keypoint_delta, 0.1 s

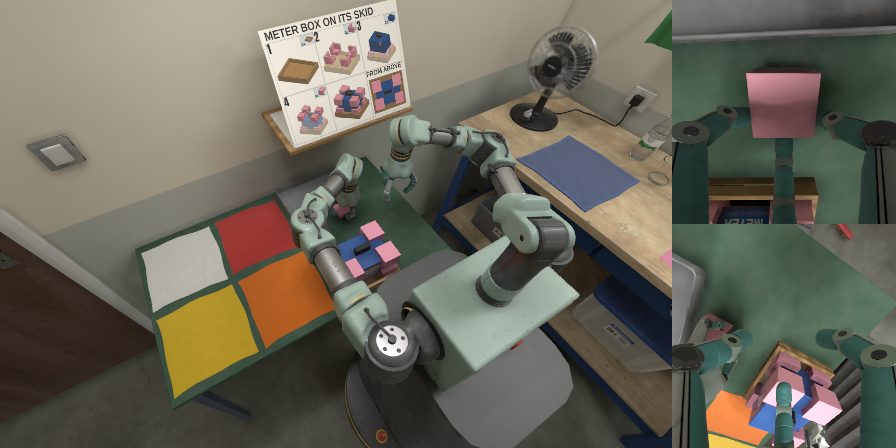R 190 793 722, 0 100 0, 49 0 -87, 70, tips 0 -43 146, 38 21 146, -37 21 147. L 39 946 738, 0 100 0, 54 0 84, 42, tips 0 40 146, 35 -21 146, -5 -3 146. Base. Camera 993, 0 81 59, 100 0 0

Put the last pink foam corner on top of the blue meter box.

R500500500502500496497500504t500500500i500500500m500500500 L495481490492499490509500516t500496499i495503499m504502498 B500500500
